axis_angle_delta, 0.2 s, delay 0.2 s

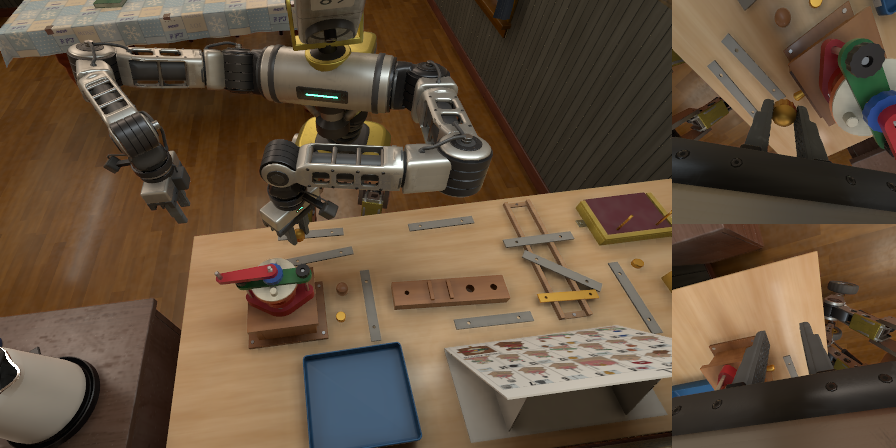R 397 -249 223, 0 0 -100, -94 -33 0, 35. L 395 9 203, -1 0 -100, 88 -48 -1, 24. Base. Camera 776 206 827, -55 -16 -82, -22 97 -4

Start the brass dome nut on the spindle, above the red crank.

right position: 0.0 0.0 0.0
left position: 6.7 -1.6 6.2; rotation: 0.02 -0.02 1.00 17.6; gripper: 0.0
base: 0.0 0.0 0.0
